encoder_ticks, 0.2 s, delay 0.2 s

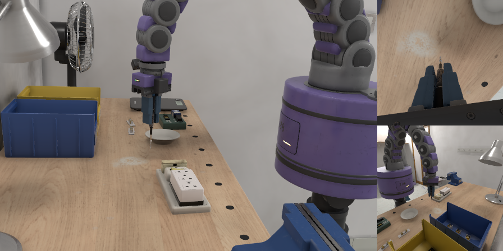R joints -13 14 17 24 -36 14 -110, 543 -4 120, 0 0 -100, -80 -60 0, 14. Torso joints 200. Base. Camera 617 1091 443, -15 -94 -29, -99 14 6
1901,2212,2236,2318,1640,2210,796,14,200,0,0,2048

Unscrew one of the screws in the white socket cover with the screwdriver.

1923,2210,2235,2321,1634,2209,805,4,200,0,0,2048
